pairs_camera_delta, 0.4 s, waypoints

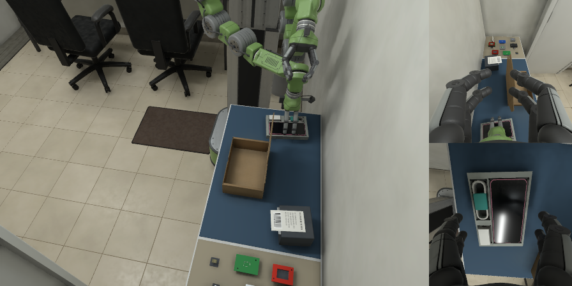R 326 -107 1368, 4 61 79, -8 79 -61, 126, tips 18 -74 147, 18 74 146, -18 74 147, -18 -74 146. L 277 -223 1026, -17 99 -3, -97 -16 18, 32, tips 19 24 147, 18 -24 147, -18 -24 147, -18 24 147. Base. Camera 1091, -5 -62 -79

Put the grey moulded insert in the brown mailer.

R: position x=+1 y=+29 z=+37 rotation rx=-0.7 ry=+0.1 rz=+0.6 thumb thumb_x=+0 thumb_y=+0 thumb_z=+0 index index_x=+0 index_y=+0 index_z=+0 middle middle_x=+0 middle_y=+0 middle_z=+0 ring ring_x=+0 ring_y=+0 ring_z=+0 | L: position x=+0 y=+0 z=+0 grip=+1 thumb thumb_x=+0 thumb_y=+0 thumb_z=+0 index index_x=+0 index_y=+0 index_z=+0 middle middle_x=+0 middle_y=+0 middle_z=+0 ring ring_x=+0 ring_y=+0 ring_z=+0 | base forward=+0 left=+0 turn_left=+0.0
